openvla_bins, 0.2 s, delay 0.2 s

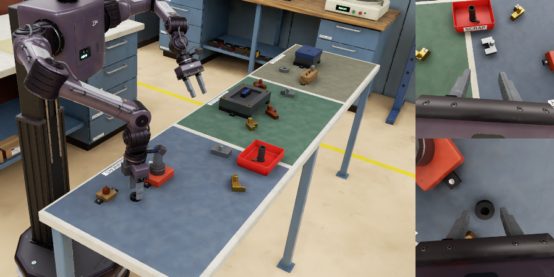R -239 172 1531, -9 86 50, 48 47 -74, 56. L -37 -184 1844, 38 92 4, -69 32 -65, 50. Base. Camera 964, 8 -86 -50

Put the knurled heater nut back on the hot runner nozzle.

128 130 129 128 128 128 129 128 128 128 128 128 128 117 128 128 128
